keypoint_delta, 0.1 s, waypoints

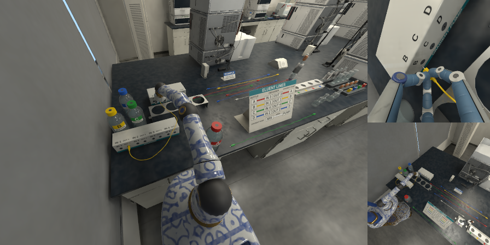R -202 654 819, -21 82 53, 31 57 -76, 1, tips 0 -5 139, 10 2 143, -10 2 143. Base. Camera 722, 0 75 66, 100 0 0

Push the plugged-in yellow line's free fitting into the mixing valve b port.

R500502499495489517506510490t500513491i471487475m529487476 B500500500
